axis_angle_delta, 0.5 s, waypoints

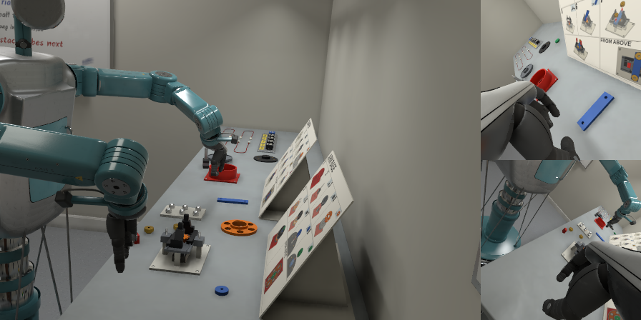R 471 -396 144, 0 0 -100, -18 98 0, 20, tips 15 22 124, 15 72 126, 7 43 74. L 538 323 104, 0 -1 -100, -10 -100 1, 23, tips 16 -20 107, 17 -73 108, 6 -44 74. Base. Camera 733 -1152 533, -8 97 -24, 99 10 7

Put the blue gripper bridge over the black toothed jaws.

right position: 0.0 0.0 0.0; gripper: 2.0; thumb: 0.0 0.0 0.0; index: 0.0 0.0 0.0; middle: 0.0 0.1 0.0
left position: 0.2 3.7 -5.5; rotation: 0.05 0.04 1.00 7.1; gripper: 2.3; thumb: 0.1 0.0 0.0; index: 0.0 0.0 0.0; middle: -0.1 0.0 0.0
base: 0.0 0.0 0.0
